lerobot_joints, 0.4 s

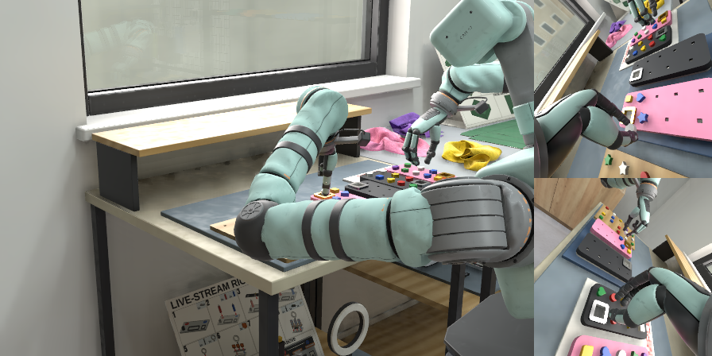R joints 124 109 -97 113 147 -65 -22, 517 -314 85, 1 2 -100, 49 87 2, 15, tips 12 25 104, 18 53 105, 3 53 106. L joints 92 33 -39 102 95 -104 55, 572 -39 73, 1 -1 -100, -61 79 -2, 6, tips 12 -25 105, 13 -50 106, 5 -37 54. Torso joints 65. Base. Camera -217 1031 479, 64 -72 -28, -75 -66 0
{"right_j1.pos": 124.3, "right_j2.pos": 108.9, "right_j3.pos": -96.9, "right_j4.pos": 112.9, "right_j5.pos": 146.6, "right_j6.pos": -65.5, "right_j7.pos": -22.1, "right_grip.pos": 19, "right_thumb_x.pos": 12.4, "right_thumb_y.pos": 25.3, "right_thumb_z.pos": 104.4, "right_index_x.pos": 17.6, "right_index_y.pos": 53.5, "right_index_z.pos": 105.5, "right_middle_x.pos": 3.3, "right_middle_y.pos": 53.1, "right_middle_z.pos": 105.5, "left_j1.pos": 92.3, "left_j2.pos": 33.3, "left_j3.pos": -38.8, "left_j4.pos": 101.9, "left_j5.pos": 94.9, "left_j6.pos": -104.4, "left_j7.pos": 55.3, "left_grip.pos": 8, "left_thumb_x.pos": 12.4, "left_thumb_y.pos": -24.8, "left_thumb_z.pos": 104.8, "left_index_x.pos": 13.0, "left_index_y.pos": -49.8, "left_index_z.pos": 106.0, "left_middle_x.pos": 5.5, "left_middle_y.pos": -37.5, "left_middle_z.pos": 54.3, "t1.pos": 65.4, "forward.pos": 0.0, "left.pos": 0.0, "turn_left.pos": 0.0}

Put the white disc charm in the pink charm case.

{"right_j1.pos": 124.4, "right_j2.pos": 108.9, "right_j3.pos": -96.7, "right_j4.pos": 113.0, "right_j5.pos": 146.5, "right_j6.pos": -65.6, "right_j7.pos": -21.8, "right_grip.pos": 20, "right_thumb_x.pos": 12.3, "right_thumb_y.pos": 25.3, "right_thumb_z.pos": 104.3, "right_index_x.pos": 17.6, "right_index_y.pos": 52.9, "right_index_z.pos": 105.3, "right_middle_x.pos": 3.4, "right_middle_y.pos": 53.0, "right_middle_z.pos": 105.2, "left_j1.pos": 95.5, "left_j2.pos": 26.6, "left_j3.pos": -43.9, "left_j4.pos": 102.1, "left_j5.pos": 90.7, "left_j6.pos": -104.3, "left_j7.pos": 63.3, "left_grip.pos": 0, "left_thumb_x.pos": 12.8, "left_thumb_y.pos": -32.2, "left_thumb_z.pos": 103.1, "left_index_x.pos": 14.1, "left_index_y.pos": -42.7, "left_index_z.pos": 103.4, "left_middle_x.pos": 5.5, "left_middle_y.pos": -37.5, "left_middle_z.pos": 54.3, "t1.pos": 64.7, "forward.pos": 0.1, "left.pos": -0.2, "turn_left.pos": 0.0}
